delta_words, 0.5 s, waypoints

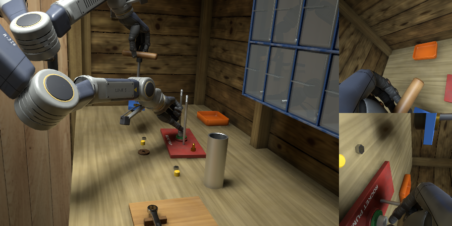R 53 318 953, 74 67 11, -14 0 99, 0, tips 15 38 125, 16 54 126, 6 44 74, -10 40 66, -21 39 59. L -100 93 1050, 0 100 0, -59 0 -81, 19, tips 17 -25 125, 21 -64 125, 5 -54 126, -13 -54 122, -28 -57 109. Base. Camera 377, 1 27 96, 100 -5 0

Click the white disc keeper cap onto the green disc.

R right 2 near 4t501507498i501492498m500500497r500500497l500500497 L up 1 close 14t499488497i500502499m500510495r500500500l500500500 B500500500
